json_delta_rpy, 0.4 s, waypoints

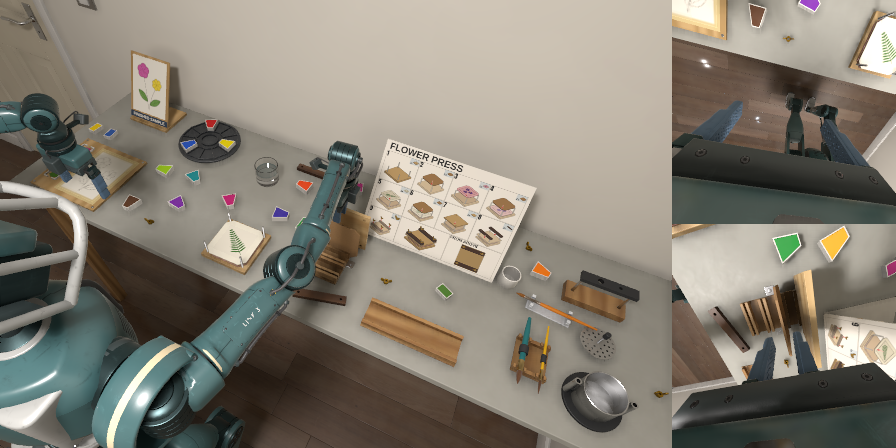R 652 -270 183, 1 0 -100, 100 0 1, 26. L 372 284 290, 0 0 -100, 0 -100 0, 110. Base. Camera -21 -531 1046, 58 23 -78, 42 -91 4

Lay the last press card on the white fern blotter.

{"right": {"position": {"x": 1.5, "y": 0.4, "z": -43.2}, "rotation": {"roll": 0.2, "pitch": 0.3, "yaw": -0.1}}, "left": {"position": {"x": 0.0, "y": 0.3, "z": -0.1}}}
